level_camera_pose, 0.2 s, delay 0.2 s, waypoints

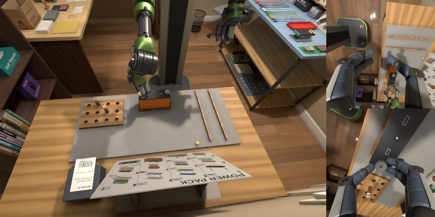R -90 563 458, 2 100 -1, 63 -2 -78, 26, tips 0 -22 145, 12 21 146, -12 21 146. L 280 382 621, -1 100 0, 11 0 -99, 30, tips 0 24 145, 12 -23 146, -12 -23 147. Base. Camera 688, 3 84 55, 100 -3 0
R478641364502600499563498422026t500500500i500500500m500500500 L570596405499600500511500401030t500500500i500500500m500500500 B500500500

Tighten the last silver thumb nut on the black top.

R477641365501600500598499518027 L570596405499600499511499401030t500499500m500501500 B501500500
